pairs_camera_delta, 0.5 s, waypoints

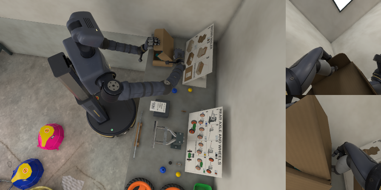R 259 -344 1530, -10 -18 98, 15 -98 -16, 17, tips 13 25 124, 15 69 125, 6 44 75, -10 41 66, -22 40 59. L 118 -390 1408, 93 3 -37, 34 32 88, 0, tips 15 -36 124, 20 -50 125, 4 -49 124, -13 -49 121, -28 -51 109. Base. Camera 1386, 0 -35 -94

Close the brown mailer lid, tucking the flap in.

R: position x=-4 y=-1 z=+1 rotation rx=+0.0 ry=-0.3 rz=+0.1 grip=+1 thumb thumb_x=+9 thumb_y=-1 thumb_z=+1 index index_x=+0 index_y=-1 index_z=+0 middle middle_x=+0 middle_y=-1 middle_z=+0 ring ring_x=+0 ring_y=+0 ring_z=+0 little little_x=+0 little_y=+0 little_z=-1 | L: position x=-1 y=-1 z=+0 rotation rx=+0.5 ry=-8.0 rz=+3.0 thumb thumb_x=+0 thumb_y=+1 thumb_z=+0 index index_x=+0 index_y=-1 index_z=+0 middle middle_x=+0 middle_y=-1 middle_z=+0 ring ring_x=+0 ring_y=-1 ring_z=+0 little little_x=+0 little_y=-1 little_z=+0 | base forward=+0 left=+0 turn_left=+0.0
